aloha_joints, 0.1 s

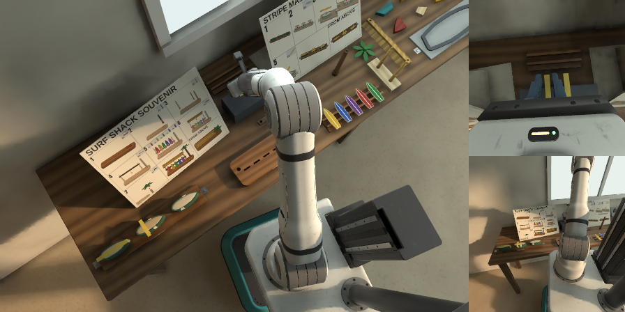R joints 102 39 109 92 14 67, -16 -621 101, 12 -56 -82, -97 -22 0, 21. Torso joints 541. Base. Camera 207 -57 1184, -11 -28 -96, -93 38 -1
[1.777, 0.677, 1.910, 1.614, 0.239, 1.161, 0.19, 0.541, 0.000, 0.000, 0.000]

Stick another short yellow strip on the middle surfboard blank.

[1.771, 0.710, 1.887, 1.671, 0.237, 1.108, 0.19, 0.541, 0.000, 0.000, 0.000]
